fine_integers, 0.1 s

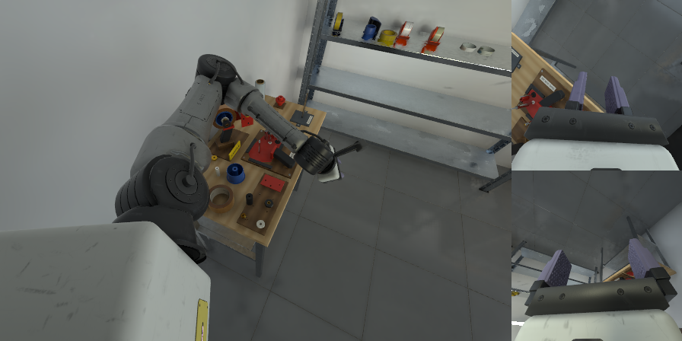R 596 -165 423, 7 10 -99, -98 -16 -8, 94. L 439 438 257, 63 24 -74, 2 -95 -30, 32. Base. Head 86 54. Camera 165 73 789, 4 58 -81, 100 -7 0
59649,-16503,42281,-23093,19548,162,9400,43873,43828,25724,-26837,1195,-9485,3243,0,0,0,14996,9487

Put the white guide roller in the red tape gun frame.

59633,-16490,42267,-23093,19550,163,9400,41324,45998,25172,-26084,-737,-9826,3243,-4,1,-4,14990,9487
